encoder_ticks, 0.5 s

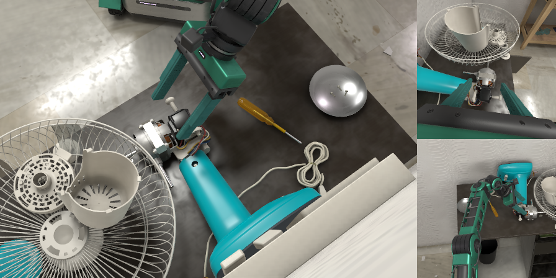R joints -41 66 -24 35 39 66 45, 1078 242 111, 43 -42 -80, -75 -66 -6, 84. Camera 1404 372 901, -34 -6 -94, -17 98 0
1584,2803,1779,2447,2494,2798,2560,84

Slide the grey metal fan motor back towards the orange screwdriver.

1578,2826,1749,2415,2490,2830,2566,84
